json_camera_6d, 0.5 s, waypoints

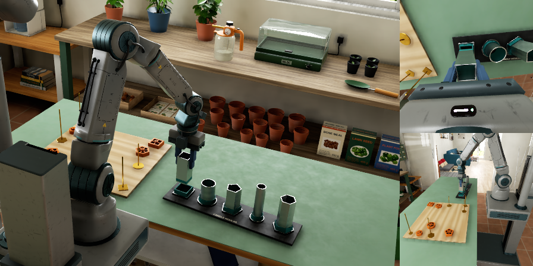R -49 98 1679, -7 87 49, 89 28 -36, 39. Base. Camera 1047, 6 -87 -49
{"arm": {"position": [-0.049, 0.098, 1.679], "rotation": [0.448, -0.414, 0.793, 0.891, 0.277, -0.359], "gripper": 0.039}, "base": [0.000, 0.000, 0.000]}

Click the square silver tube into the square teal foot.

{"arm": {"position": [-0.050, 0.114, 1.689], "rotation": [0.448, -0.417, 0.791, 0.892, 0.276, -0.359], "gripper": 0.000}, "base": [0.000, 0.000, -0.001]}
